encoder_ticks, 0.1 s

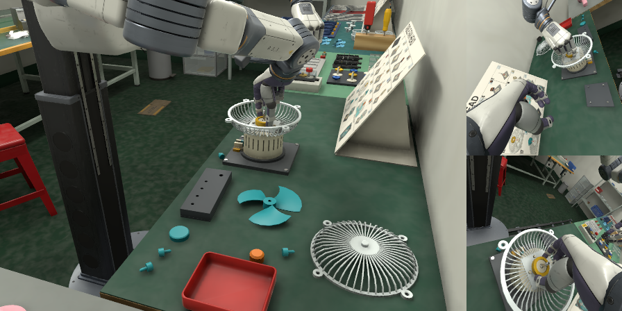R joints 83 26 -103 95 118 -57 -70, 429 1 101, 0 -1 -100, -58 81 -1, 23, tips 14 20 124, 15 72 126, 6 44 65, -10 40 58, -21 40 53. L joints 37 69 -36 117 91 -66 -24, 460 259 191, 0 -1 -100, -50 87 -1, 24, tips 15 -27 124, 24 -66 126, 7 -67 125, -10 -41 66, -21 -39 60. Torso joints 727. Base. Camera 628 -820 459, -28 83 -48, 95 32 0
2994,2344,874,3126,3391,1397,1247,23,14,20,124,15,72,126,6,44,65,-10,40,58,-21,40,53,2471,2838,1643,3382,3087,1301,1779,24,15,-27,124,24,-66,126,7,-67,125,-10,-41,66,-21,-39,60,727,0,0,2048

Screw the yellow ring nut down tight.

3028,2397,813,3221,3293,1580,1518,7,17,34,122,17,58,123,6,45,63,-10,41,57,-21,41,51,2469,2837,1641,3381,3085,1302,1778,25,15,-27,124,24,-66,125,7,-67,125,-10,-41,65,-21,-39,60,729,0,0,2048
